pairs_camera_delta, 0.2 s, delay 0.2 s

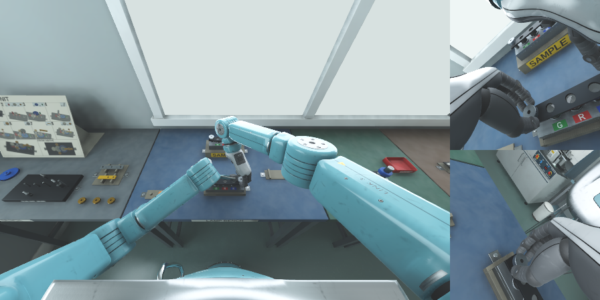R 65 116 610, 0 67 74, 41 68 -61, 17, tips 16 31 124, 23 64 125, 5 63 124. L -66 116 609, 0 67 74, 24 72 -65, 18, tips 15 -29 124, 24 -62 125, 6 -62 125. Base. Head 0 48. Camera 606, 0 -67 -74

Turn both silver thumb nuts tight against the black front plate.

R: position x=+0 y=-1 z=-1 rotation rx=+0.0 ry=+6.3 rz=+7.0 grip=-15 thumb thumb_x=+2 thumb_y=+23 thumb_z=-9 index index_x=-1 index_y=-10 index_z=-3 middle middle_x=+0 middle_y=-11 middle_z=-5 | L: position x=+0 y=+1 z=+1 rotation rx=+0.1 ry=+6.4 rz=+7.1 grip=-15 thumb thumb_x=+1 thumb_y=-13 thumb_z=-3 index index_x=-1 index_y=+5 index_z=-2 middle middle_x=+0 middle_y=+5 middle_z=-2 | base forward=+0 left=+0 turn_left=+0.0
